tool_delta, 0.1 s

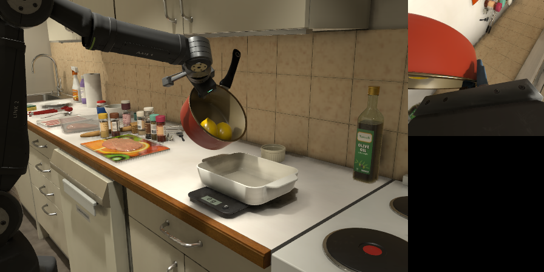R -16 152 1114, 1 54 84, -55 -70 46, 6. Camera 430, -1 26 97, 100 2 0

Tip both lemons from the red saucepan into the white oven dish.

R486480478487497510494
